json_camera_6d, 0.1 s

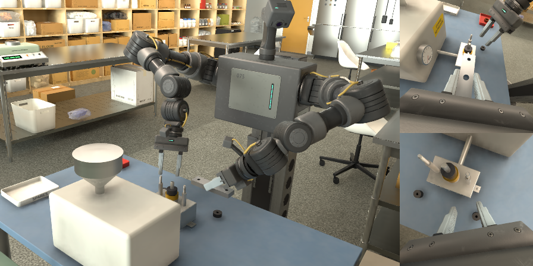R -103 131 1266, -10 100 0, -100 -10 2, 46. L 37 145 1077, -65 42 63, 59 -25 77, 32. Base. Camera 1516, 5 -94 -34
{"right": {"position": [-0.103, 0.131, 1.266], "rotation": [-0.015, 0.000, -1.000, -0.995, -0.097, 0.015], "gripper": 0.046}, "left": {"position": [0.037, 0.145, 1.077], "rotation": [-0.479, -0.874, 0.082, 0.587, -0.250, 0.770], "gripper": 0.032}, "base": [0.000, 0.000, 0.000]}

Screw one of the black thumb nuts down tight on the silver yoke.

{"right": {"position": [-0.112, 0.137, 1.286], "rotation": [0.105, 0.128, -0.986, -0.993, -0.043, -0.111], "gripper": 0.046}, "left": {"position": [-0.002, 0.131, 1.104], "rotation": [-0.472, -0.878, 0.080, 0.587, -0.245, 0.772], "gripper": 0.000}, "base": [0.000, 0.000, 0.000]}
